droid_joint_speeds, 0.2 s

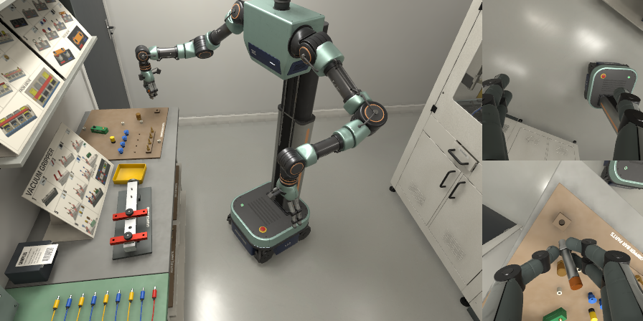R joints 21 43 67 -138 94 63, 481 -552 131, 0 3 -100, -19 98 3, 8, tips 0 -13 145, 12 12 146, -12 13 146. L joints -13 64 100 -118 81 -81, 377 502 139, 0 0 -100, 0 -100 0, 126, tips 0 75 145, 12 -74 147, -12 -74 147. Torso joints 880. Base. Camera 925 1044 1046, -41 -62 -66, -84 54 1

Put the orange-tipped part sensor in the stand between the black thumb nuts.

[0.01, -0.01, 0.00, -0.02, 0.01, 0.00, 1.00, 0.000, 0.000, 0.000, 0.000, 0.000, 0.000, 0.000, 0.000, 0.000, 0.03, -0.03, -0.03, -0.02, 0.02, -0.03, 0.00, 0.000, 0.000, 0.000, 0.000, 0.000, 0.000, 0.000, 0.000, 0.000, 0.000, 0.014, 0.009, 0.06]
